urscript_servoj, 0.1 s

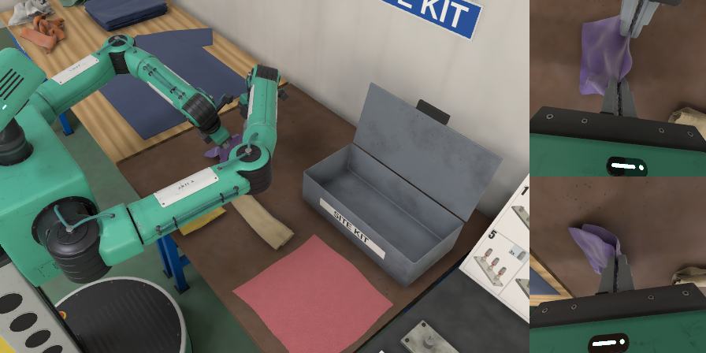R joints 92 9 -90 58 -72 94 -130, 676 5 87, -26 14 -96, -1 -99 -15, 3. L joints 95 17 -94 104 69 -93 84, 591 8 89, 40 13 -91, -1 -99 -15, 4. Torso joints 509. Base. Camera 48 -903 1012, 42 56 -71, 78 -62 -2
servoj([1.6047, 0.1568, -1.5770, 1.0155, -1.2506, 1.6433, -2.2746]) # right
rq_move(247) # right
servoj([1.6579, 0.2975, -1.6403, 1.8066, 1.2123, -1.6181, 1.4715]) # left
rq_move(247) # left
set_torso([0.509])
set_base([0.000, 0.000, 0.0000])

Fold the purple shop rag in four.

servoj([1.5756, 0.2219, -1.5614, 1.0533, -1.2489, 1.6101, -2.3136]) # right
rq_move(242) # right
servoj([1.6487, 0.2150, -1.6629, 1.7321, 1.2016, -1.6447, 1.4673]) # left
rq_move(255) # left
set_base([0.000, 0.000, -0.0001])
